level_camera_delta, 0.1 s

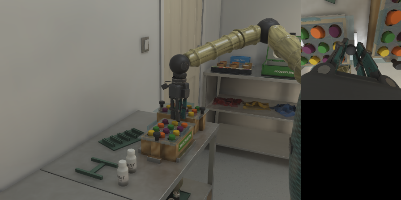R 121 464 1239, 0 100 0, 74 1 67, 26. Base. Camera 1399, 0 30 95, 100 1 0

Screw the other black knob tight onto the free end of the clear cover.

R500500500501501500516 B500500500
